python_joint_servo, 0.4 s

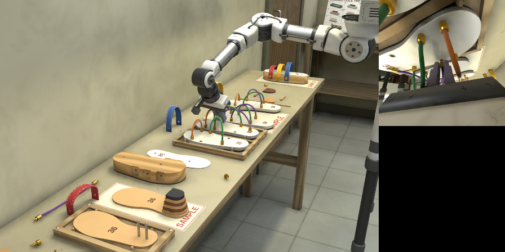R joints 6 99 -115 88 -79 100 -1, 680 185 55, -12 -55 -83, 98 -20 0, 11. Torso joints 676. Base. Camera 74 1677 659, 42 -83 -37, -89 -45 0
arm.servo_j([0.112, 1.733, -2.002, 1.536, -1.387, 1.747, -0.023])
arm.gripper.move(0.011)
torso.move(0.676)
base.move(0.000, 0.000, 0.000)

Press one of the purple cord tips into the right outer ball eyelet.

arm.servo_j([0.106, 1.716, -2.013, 1.526, -1.398, 1.735, -0.025])
arm.gripper.move(0.000)
